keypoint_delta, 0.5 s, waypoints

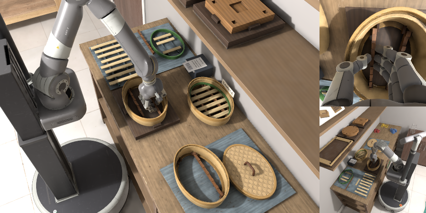R -32 1247 985, 11 99 6, -89 12 -44, 5, tips 0 -15 176, 30 14 178, 0 13 178, -30 13 178. Base. Camera 2134, 0 79 61, 100 0 0

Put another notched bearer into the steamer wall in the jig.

R501506500496500498505499503t500510496i500496498m500492497r500496498 B500500500
